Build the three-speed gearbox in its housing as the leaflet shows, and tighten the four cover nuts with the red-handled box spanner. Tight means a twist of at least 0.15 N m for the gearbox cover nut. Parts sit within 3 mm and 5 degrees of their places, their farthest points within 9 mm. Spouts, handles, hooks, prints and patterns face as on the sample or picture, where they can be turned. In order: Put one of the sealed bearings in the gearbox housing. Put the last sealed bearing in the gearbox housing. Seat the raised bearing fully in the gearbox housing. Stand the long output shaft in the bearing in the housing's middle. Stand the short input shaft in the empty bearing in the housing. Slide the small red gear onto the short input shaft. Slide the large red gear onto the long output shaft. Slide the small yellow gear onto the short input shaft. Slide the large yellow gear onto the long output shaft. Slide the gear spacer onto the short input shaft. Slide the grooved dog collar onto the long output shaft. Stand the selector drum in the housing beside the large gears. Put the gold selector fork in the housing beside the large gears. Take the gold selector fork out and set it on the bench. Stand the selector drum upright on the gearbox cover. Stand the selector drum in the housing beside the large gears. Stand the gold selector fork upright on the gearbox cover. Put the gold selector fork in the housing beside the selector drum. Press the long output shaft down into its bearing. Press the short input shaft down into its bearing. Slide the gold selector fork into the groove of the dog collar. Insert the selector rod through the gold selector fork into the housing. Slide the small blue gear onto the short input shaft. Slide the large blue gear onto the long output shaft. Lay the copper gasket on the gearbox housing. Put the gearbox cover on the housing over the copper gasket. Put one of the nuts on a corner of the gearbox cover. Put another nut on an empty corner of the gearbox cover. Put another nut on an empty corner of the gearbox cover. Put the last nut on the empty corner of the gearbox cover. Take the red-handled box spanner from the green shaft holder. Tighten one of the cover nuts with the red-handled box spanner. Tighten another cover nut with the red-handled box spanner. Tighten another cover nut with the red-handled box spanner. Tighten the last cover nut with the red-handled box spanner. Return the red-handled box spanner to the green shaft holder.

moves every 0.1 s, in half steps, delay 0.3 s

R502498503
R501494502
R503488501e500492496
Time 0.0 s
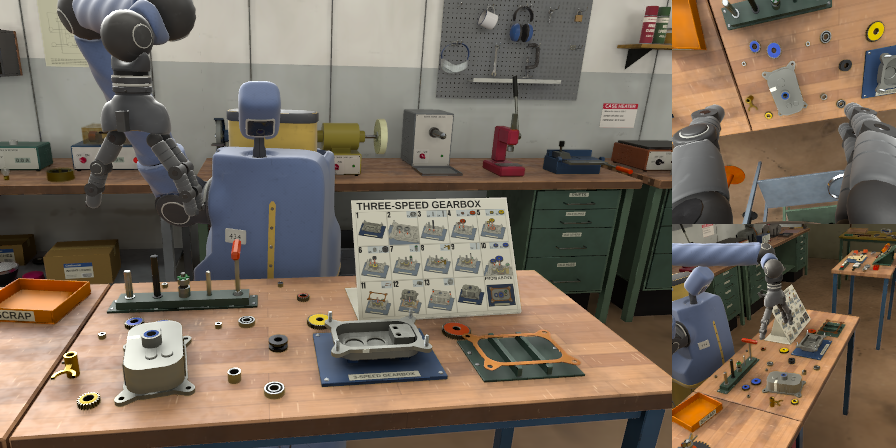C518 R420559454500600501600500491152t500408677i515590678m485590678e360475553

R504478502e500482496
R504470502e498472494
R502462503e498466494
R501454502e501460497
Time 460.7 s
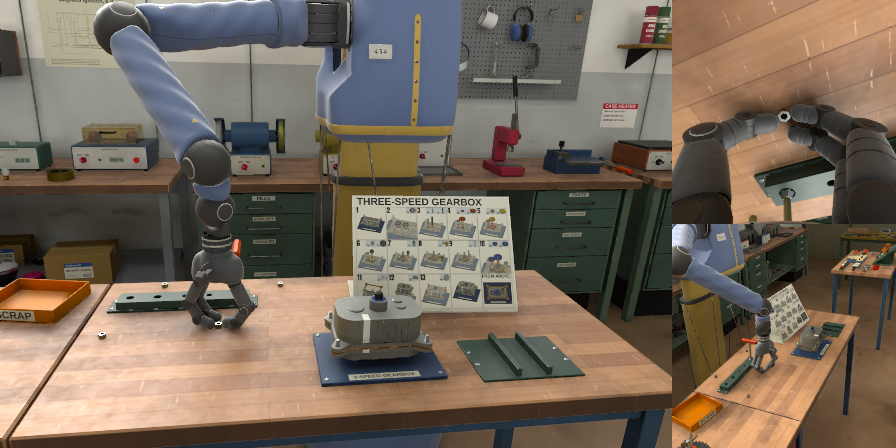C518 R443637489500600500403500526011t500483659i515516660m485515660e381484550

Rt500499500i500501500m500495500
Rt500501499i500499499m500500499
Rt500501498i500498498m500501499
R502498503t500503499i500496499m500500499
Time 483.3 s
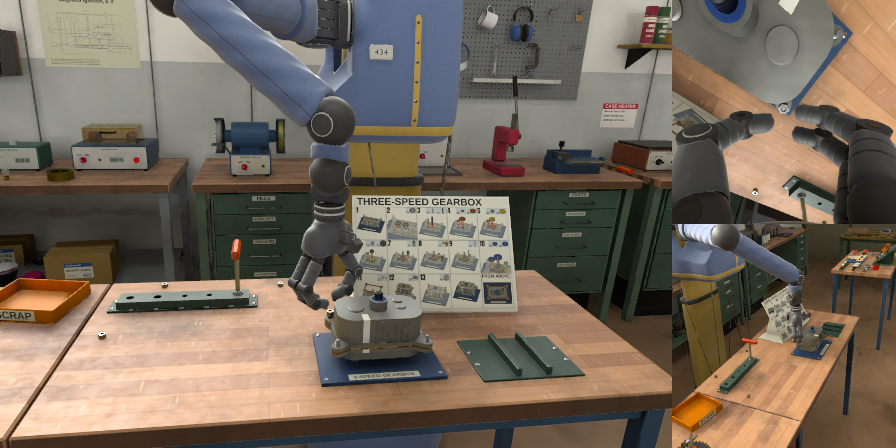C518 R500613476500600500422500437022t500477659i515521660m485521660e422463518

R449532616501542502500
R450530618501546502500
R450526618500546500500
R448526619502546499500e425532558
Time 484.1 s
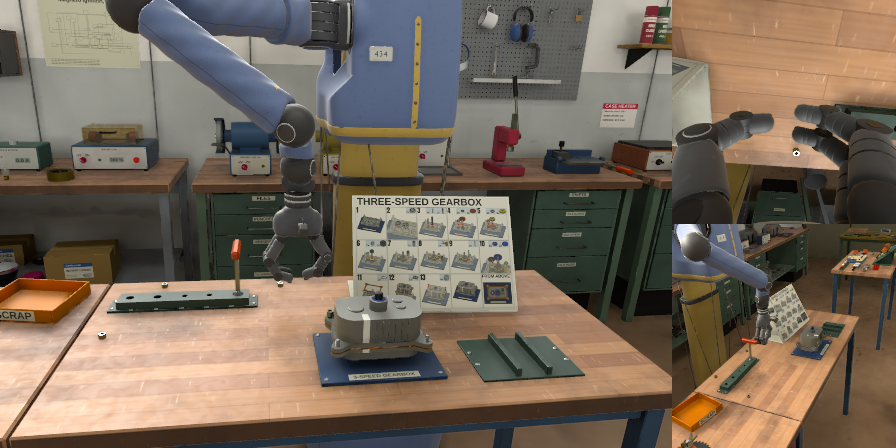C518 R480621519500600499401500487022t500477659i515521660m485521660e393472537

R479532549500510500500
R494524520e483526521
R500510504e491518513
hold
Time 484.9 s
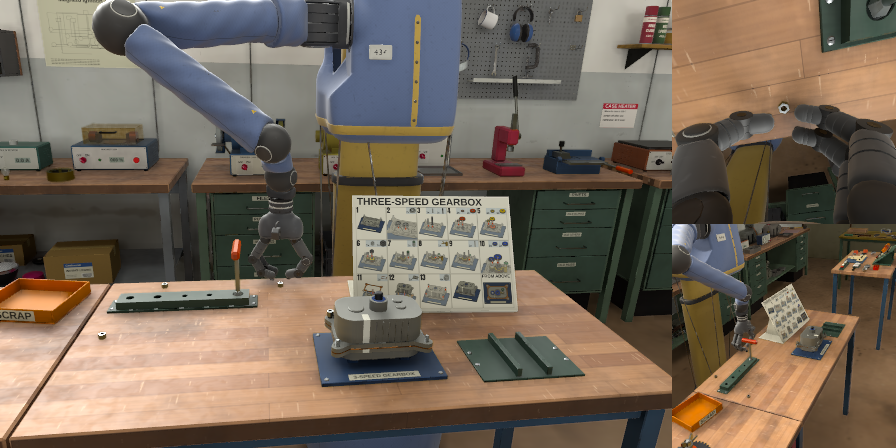C518 R469632543500600500401500511022t500477659i515521660m485521660e380483551

hold
hold
R503500501
R503504501e494512509
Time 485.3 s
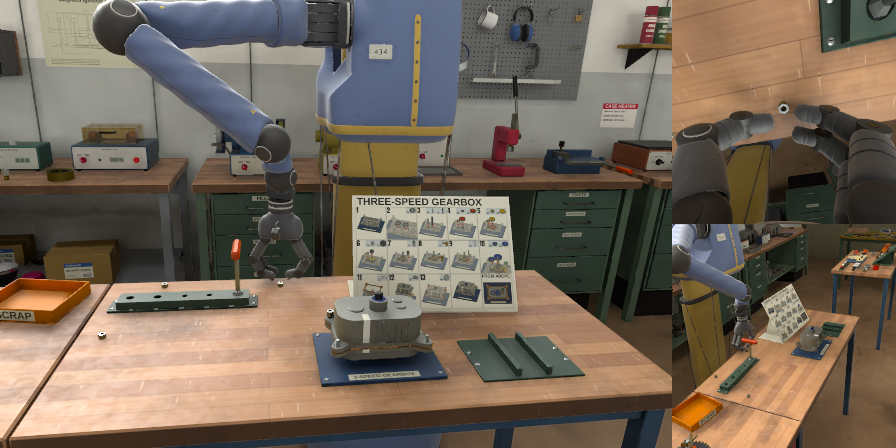C518 R469632543500600500401500511022t500477659i515521660m485521660e380483551

R502508499e492514510
R502510499e495514508
R502508499e497516509
R503508501e493518512
R502508503e494520513
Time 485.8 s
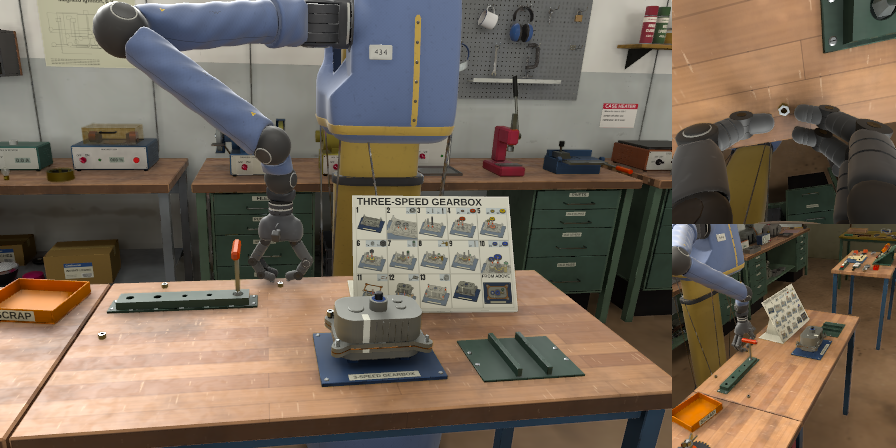C518 R469634543500600500401500511022t500477659i515521660m485521660e380485551

R501508502500500500500e493516512
R501510502e490518514
R504508502e491518513
R501496502e497494502
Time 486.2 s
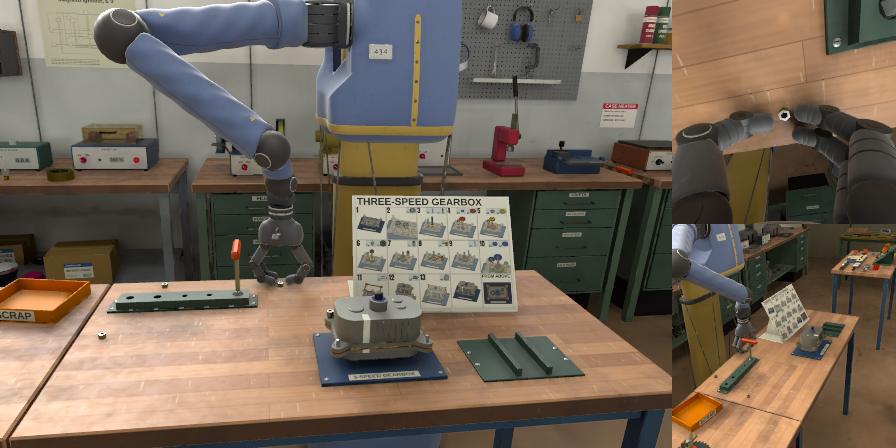C518 R469636543500600500401500511022t500477659i515521660m485521660e380488552

Re500492500
hold
hold
hold
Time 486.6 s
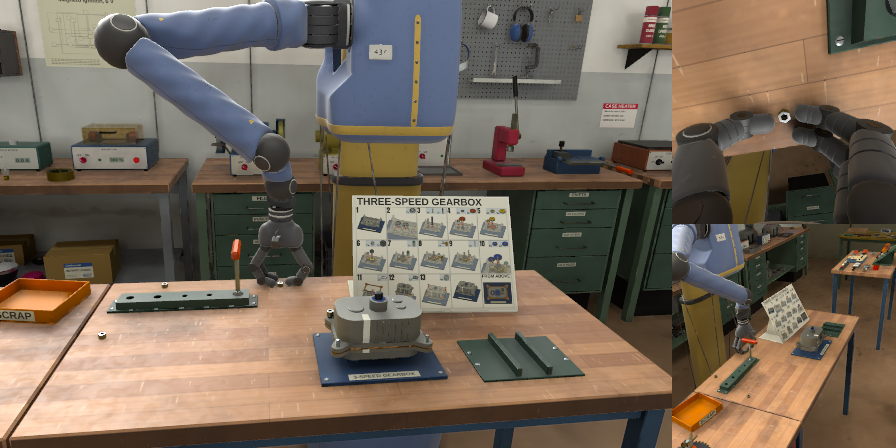C518 R469637543500600500401500511022t500477658i515521660m485521660e379490553

hold
R502498503t500505500i500496500m500496500
Rm500495500
Rt500505500i500495500
Rt500503500i500495500m500495500
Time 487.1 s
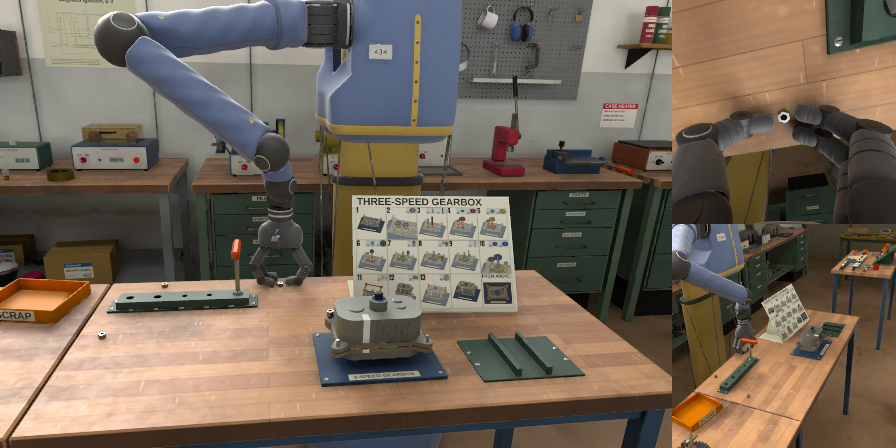C518 R469637543500600500401500511022t500477658i515521660m485521660e379489553

Rt500503500m500495500
Rt500503500i500495500m500495500
Rt500503500i500495500m500495500
Rt500499500i500501500m500495500
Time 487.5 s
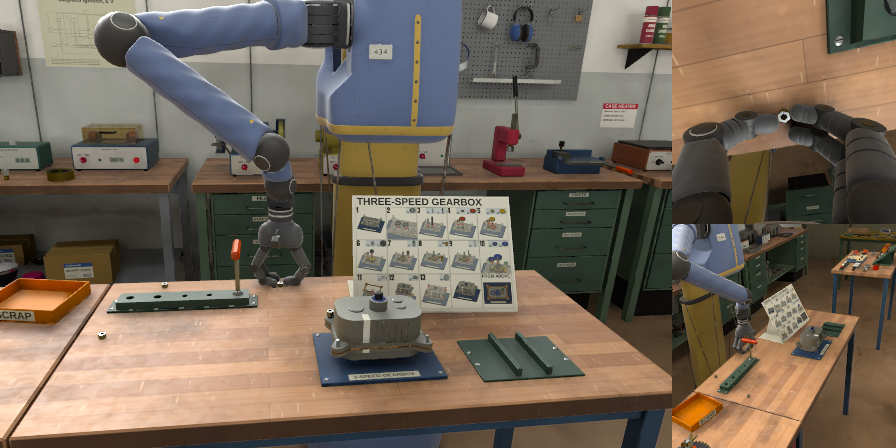C518 R469637543500600500401500511010t500483658i515516660m485516660e379489553

Ri500501500m500495500
Rt500501499i500499499m500501500
Rt500503499i500496499m500500499
hold
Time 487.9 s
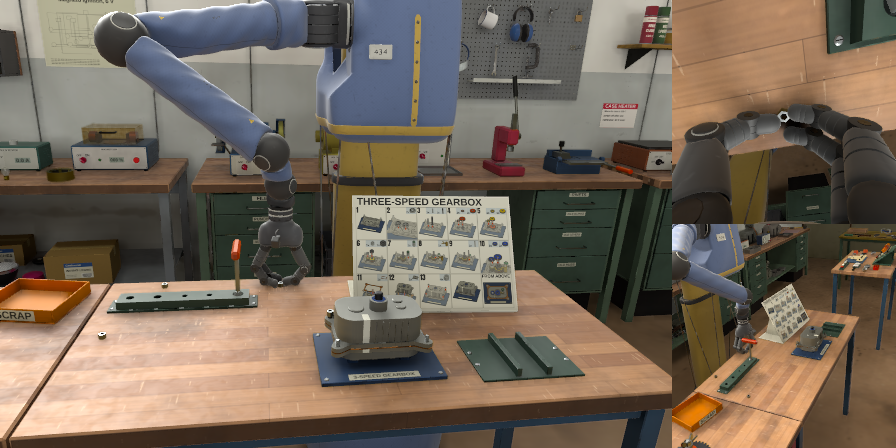C518 R469637543500600500401500511005t500484659i515514660m485510660e379489553

Rt500503499
R502500503
Rm500499500
hold
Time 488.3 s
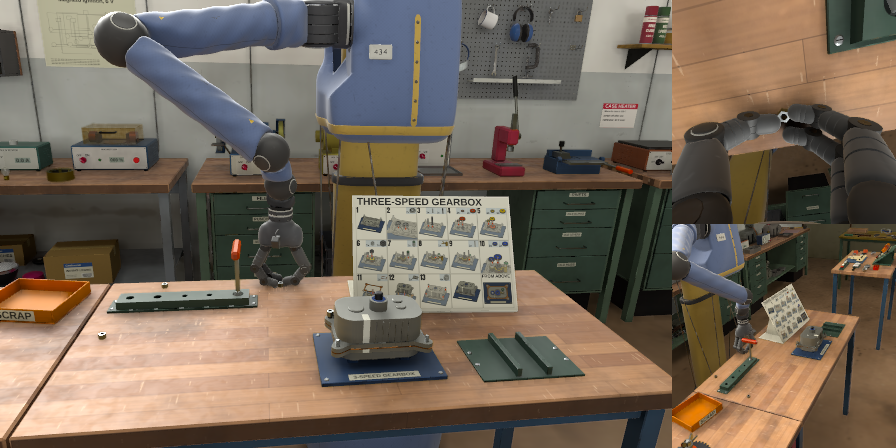C518 R469637543500600500401500511004t500484658i515514660m485509659e379489553

hold
R501492502e490502511
R501486502e485504517
R502482503e488506518
R504482502e488508518
R501488502t500503499i500495498e491504513
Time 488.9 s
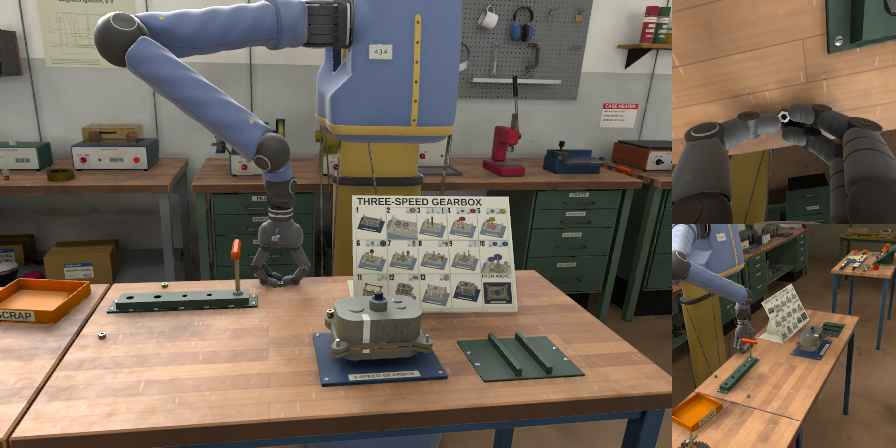C518 R469637543500600500401500511004t500485658i515514660m485508659e379490553

Re494502509
hold
hold
hold
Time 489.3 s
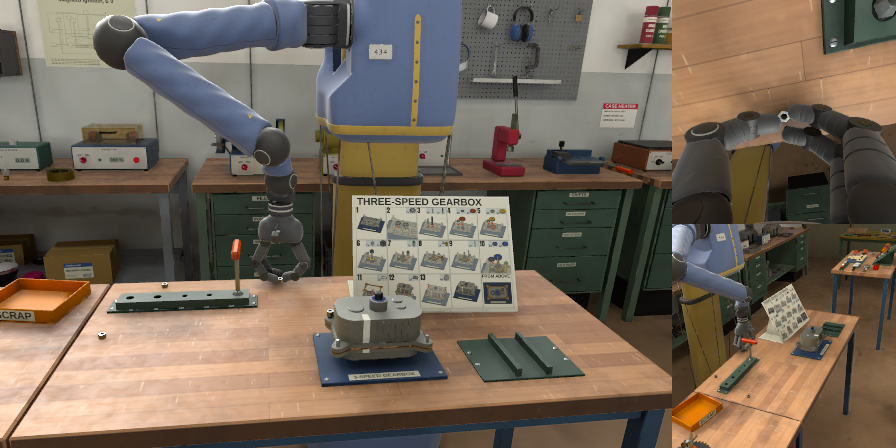C518 R469634543500600500401500511004t500485658i515514661m485508659e377491556

R508474495500502500500
R515448483500506500500
R533432459500514500500
R552426438500518500500
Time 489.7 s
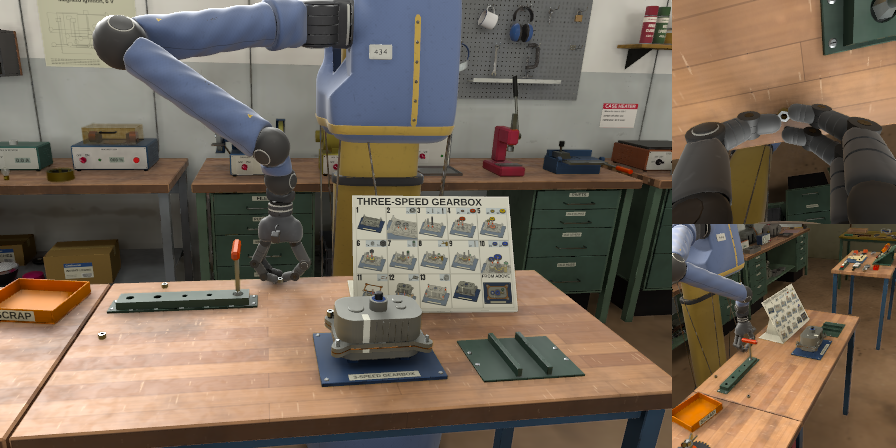C518 R469633543500600500401500511003t500485659i515514661m485508659e377491556

R567434423501522502500e550466437
R573444417501524502500e563470431
R581452415500526500500e570474431
R585460419500526500500
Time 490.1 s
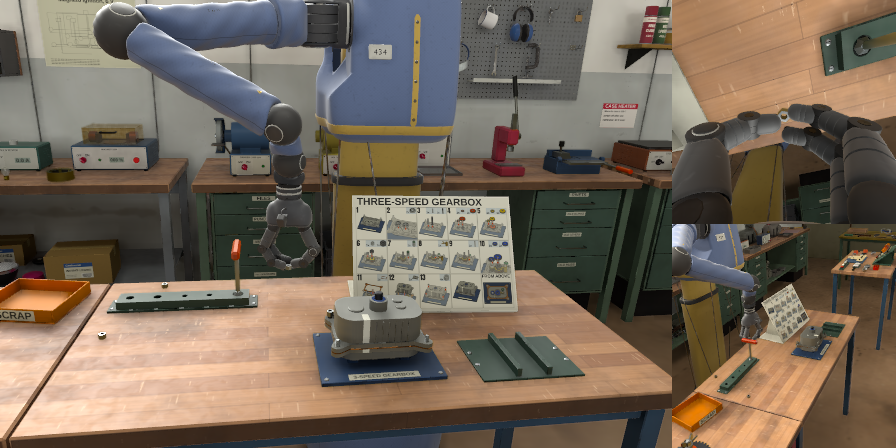C518 R477619532500600500402501521003t500485659i515514661m485508659e381485550

R588464419500528500500
R590470423500528500500
R593476426500528500500
R597480425498528501500
